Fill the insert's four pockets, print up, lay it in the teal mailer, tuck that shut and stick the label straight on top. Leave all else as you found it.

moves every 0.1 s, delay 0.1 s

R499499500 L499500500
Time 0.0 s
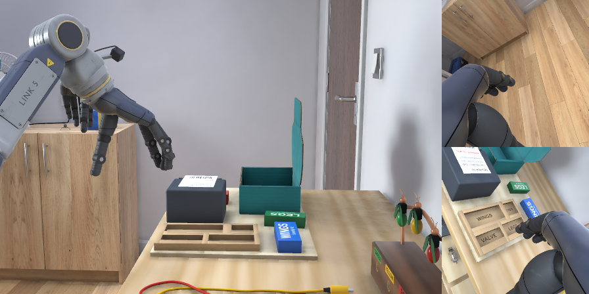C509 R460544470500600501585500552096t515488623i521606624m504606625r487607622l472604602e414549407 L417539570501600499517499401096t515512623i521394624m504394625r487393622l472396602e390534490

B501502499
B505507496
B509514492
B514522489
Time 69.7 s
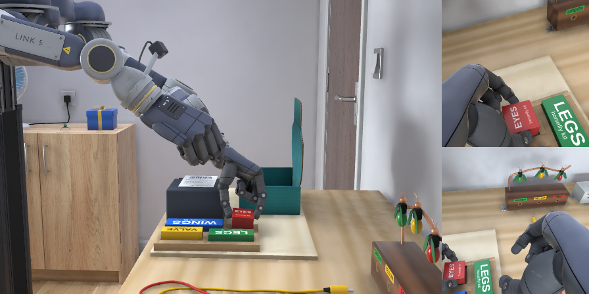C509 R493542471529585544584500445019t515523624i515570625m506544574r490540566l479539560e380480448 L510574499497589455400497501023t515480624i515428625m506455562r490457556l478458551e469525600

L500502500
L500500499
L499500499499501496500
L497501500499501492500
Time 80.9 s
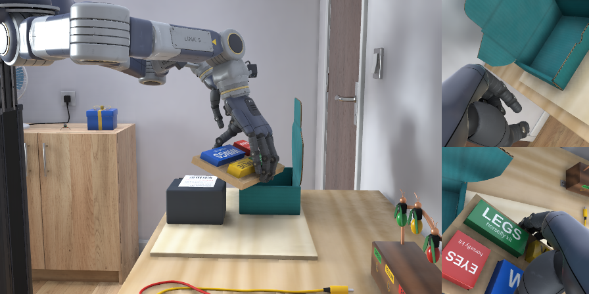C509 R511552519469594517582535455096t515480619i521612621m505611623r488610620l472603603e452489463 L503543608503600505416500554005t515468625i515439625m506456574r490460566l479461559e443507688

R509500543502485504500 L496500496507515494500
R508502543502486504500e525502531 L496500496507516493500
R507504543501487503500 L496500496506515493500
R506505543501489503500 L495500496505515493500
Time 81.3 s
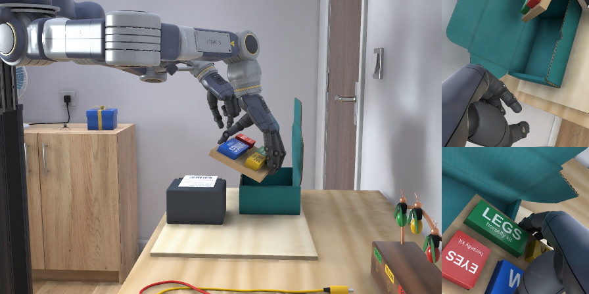C509 R515552540458590510588543479096t515480619i521612621m505611623r488610620l472603603e465491480 L502543606516598515433500574005t515468625i515439625m506456574r490460566l479461559e444505688

R505507542501491503500 L495500496505515493500
R505508540500492502500e516503535 L495500497505515493500
R503506531500494501500 L495500497504515492500e494497503
R502504521501496500500 L495500496504515492500
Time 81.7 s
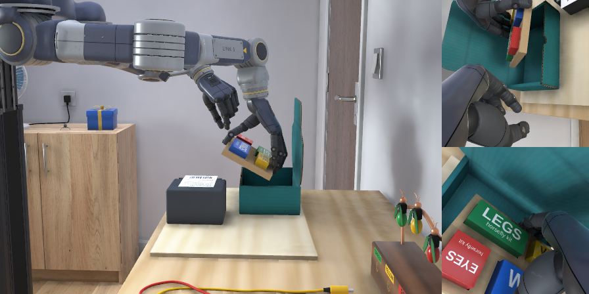C509 R518555556454588505588547490096t515480619i521612621m505611623r488610620l472603603e471493492 L501543605529594517450500586005t515468625i515439625m506456574r490460566l479461559e442504689

R500502510i500492503m500494501r500493502 L495500496504515492500
R499500502 L495500496503516491500
L495500496502516491500
L495501496502515491500
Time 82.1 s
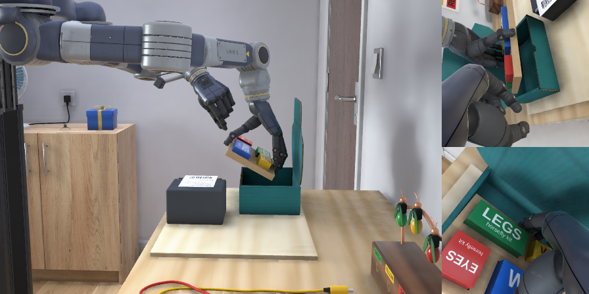C509 R518557562453588504588547494096t515481619i521612621m504611623r487610620l472603603e473494497 L500543604545588513472500596005t515468625i515439625m506456574r490460566l479461559e438504691

L495501496501515491500
L495500496501515491500
L495501496501514492500
L495501496500513493500e491498504
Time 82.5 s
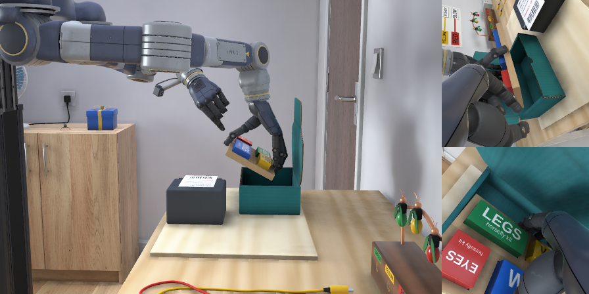C509 R518557562453588504588547494096t515481619i521612621m504611623r487610620l472603603e473494497 L499543602558581503495500600005t515468625i515439625m506456574r490460566l479461559e433505693

L497500497499508495500
hold
hold
hold
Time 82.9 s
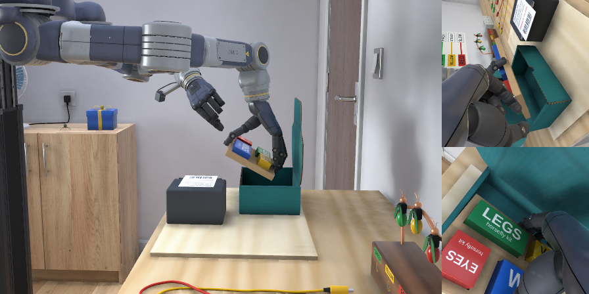C509 R518557562453588504588547494096t515481619i521612621m504611623r487610620l472603603e473494497 L498543600564576495507500600005t515468625i515439625m506456574r490460566l479461559e430505695

R499499500499500500500
L498499499
R499499499500500500500 L497500499
hold
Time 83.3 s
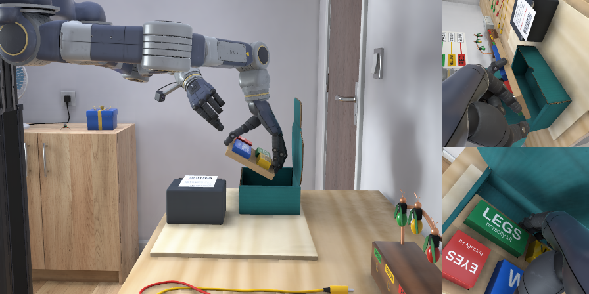C509 R518557563453588503588547494096t515481619i521612621m504611623r487610620l472603603e473493497 L498543600564577495507500600005t515468625i515439625m506456574r490460566l479461559e430505695

hold
hold
R501507499500500503500 L499499499
R502516499500500505500
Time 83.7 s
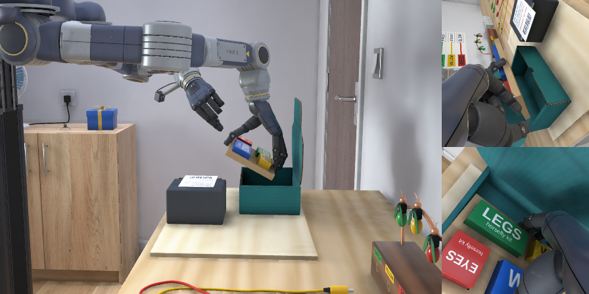C509 R518557562453588503588548494096t515481619i521612621m504611623r487610620l472603603e473494497 L498543600564577495507500600005t515468625i515439625m506456574r490460566l479461559e429505695

R502520499501500506500
R502519499501500507500
R502517499501500507500
R500514499500500506500
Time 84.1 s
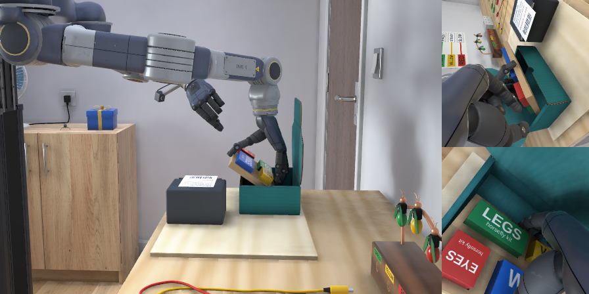C509 R520566562443582504582557494096t515481619i521612621m504611623r487610620l472603603e474499501 L498543600564577495507500600005t515468625i515439625m506456574r490460566l479461559e430505694

R499512499500500505500
R499511500501500504500t498507503i500495502m500495501r500494502
R499506499t498502501i500498501m500498501r500498501
R499501499500500501500t500500499i500501499m500501499r500501499l500501500
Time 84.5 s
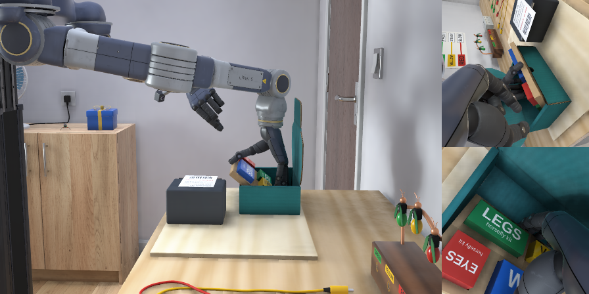C509 R520571562437578505577563495096t515480619i521612621m504611623r487610620l472603603e474503506 L498543600564577495507500600005t515468625i515439625m506456574r490460566l479461559e430505695

Rt499499499i500502499m500502499r500502498l500502499
Rt504497498i500503498m500503498r500503498l500503498
Rt500496498i500504497m500504497r500504498l500506496
Rt498495497i500507495m500507495r500508495l500510492
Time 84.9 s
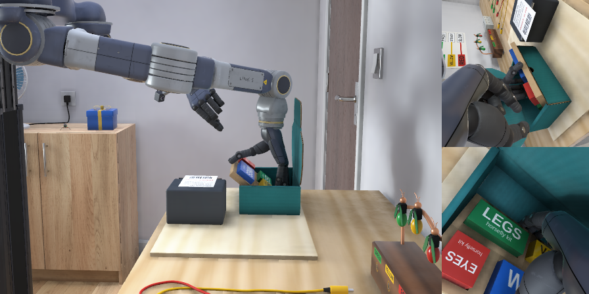C509 R520571562437577505577564495096t517476617i521616619m504615621r487615617l472605602e474503507 L498543600564577495507500600005t515468625i515439625m506456574r490460566l479461559e430505695

Rt497498498i500504496
Rt500499499i500502498m500503498r500504497
hold
R499498499i500500501
R499492499
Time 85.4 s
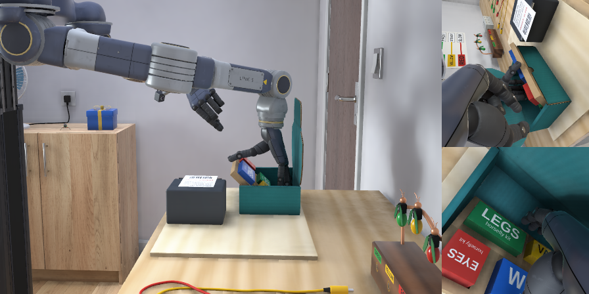C509 R520571562437577505577563495096t515474615i521620615m504620617r487621613l473611597e474503507 L498543600564577495507500600005t515468625i515439625m506456574r490460566l479461559e430505695

R499484499500500499500
R498478499500500497500i500499500e501486493
R497475499500500494500
R495471500499500490500
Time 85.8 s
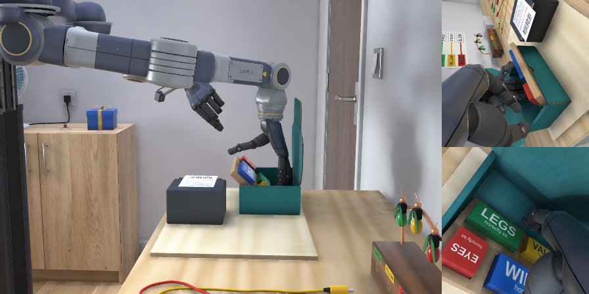C509 R520565562438579504578562495096t515474615i521620616m504620617r487621613l473611597e475500505 L498543600564577495507500600005t515468625i515439625m506456574r490460566l479461559e430505695

R494469500499500486500
R494472499499500486500
R494477499499500489500e497484488
R497486500500500494500
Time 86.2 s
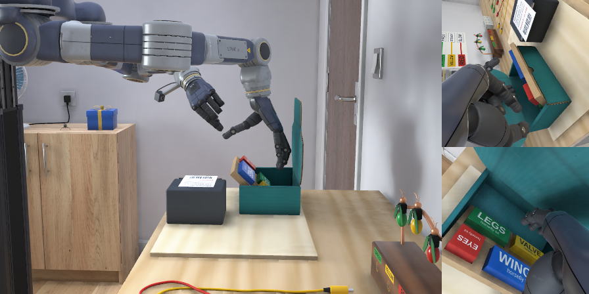C509 R518553562454589503589546494096t515474615i521619616m504620617r487621613l473611597e473492496 L498543600564577495507500600005t515468625i515439625m506456574r490460566l479461559e430505695

Rl500503497
hold
hold
R498500499
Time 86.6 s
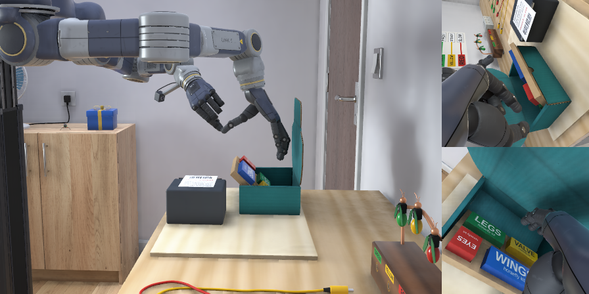C509 R518550562459591503591541494096t515474615i521619616m504620617r487621613l473611597e473490494 L498543600564577495507500600005t515468625i515439625m506456574r490460566l479461559e430505695

hold
R497499496499496499500 L499501494
R496499490497490497500 L501505486
R495500486496486496500 L502509475
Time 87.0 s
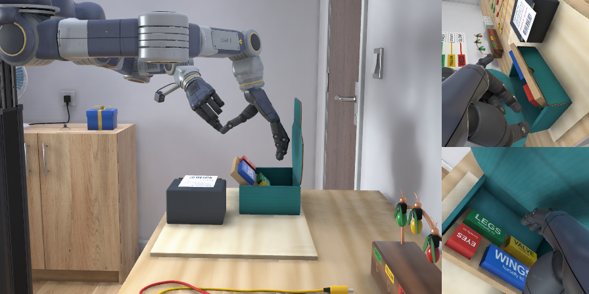C509 R517550561460592500592540497096t515474615i521619616m504620617r487621613l473611597e472490494 L498544599564577495507500600005t515468625i515439625m506456574r490460566l479461559e431505694

R495500485495484496500 L503513464501500500500
R495500486496483495500 L504515458
R496500487496483495500e494495487 L504516456
R496500489496483495500 L503516456
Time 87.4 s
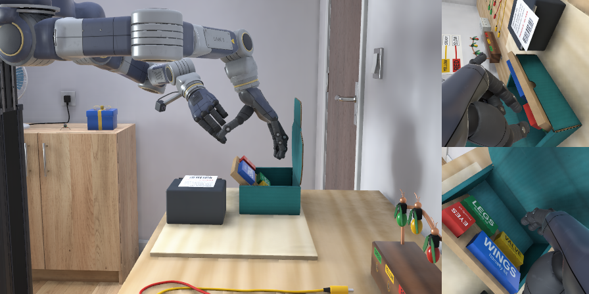C509 R516550554470594483592533521096t515474615i521619616m504620617r487621613l473612597e469488487 L501551580564577496507499600005t515468625i515439625m506456574r490460566l479461559e449516681

R497499490496483495500 L503515456
R498499489497484494500l499503497 L502513462
R498499490498484494500 L501510472
R497500490498483494500e491499485 L501506483
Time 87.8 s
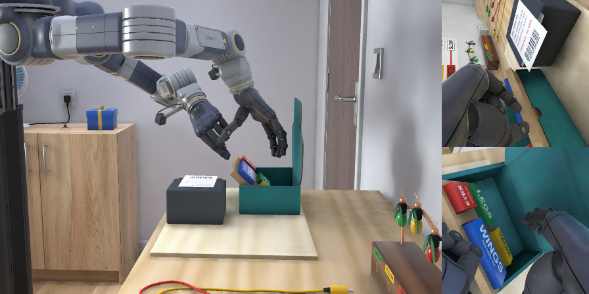C509 R516550549484595473586527543096t515474615i521619616m504620617r487621613l473612597e466488481 L502557564564577496507499600005t515468625i515439625m506456574r490460566l479461559e458525667

R498500490498483494500e491499486
R499500490498483494500e489501484
R499500491499483494500e489503485 L499500501
R499499490499483493500e488504485
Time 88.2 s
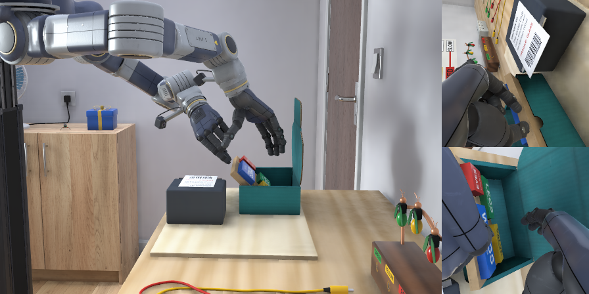C509 R516551545499595468576521561096t515474615i521619616m504620617r487621613l473612597e463487476 L502558562564577496507499600005t515468625i515439625m506456574r490460566l479461559e459525665

R500499489500484493500e486505483
R500500489500484494500e486506483
R500500489500483494500e484506483
R500501489501483494500e482507482
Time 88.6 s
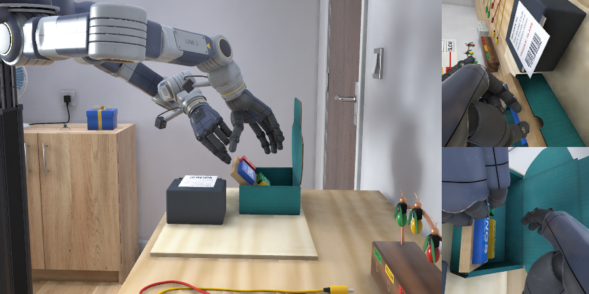C509 R518550539519594470557514581096t515474615i521619616m504620617r487621613l473612597e455490466 L503558562564577496507499600005t515468625i515439625m506456574r490460566l479461559e459526665

R501500488502483494500e482508484
R502500487502483494500l499503497 L499499500
R502500487502484493500
R503500486502484493500
